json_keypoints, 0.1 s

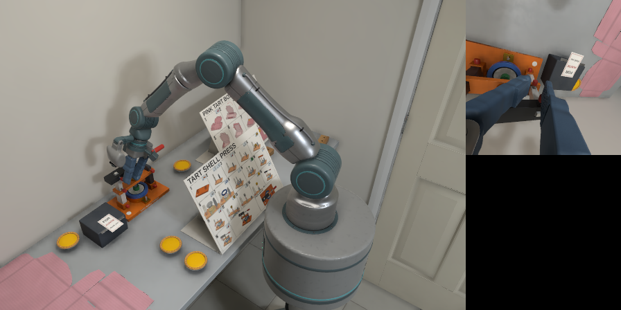R 682 -9 176, 25 28 -93, 30 89 35, 24. Base. Camera -8 939 1119, 24 -76 -60, -96 -30 0
{"arm": {"points": [651.9, -41.9, 286.9, 675.6, -28.3, 168.0, 688.7, 10.6, 183.1]}, "base": [0.0, 0.0, 0.000]}

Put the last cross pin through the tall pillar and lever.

{"arm": {"points": [657.0, -43.7, 286.4, 680.7, -30.2, 167.5, 693.8, 8.8, 182.6]}}
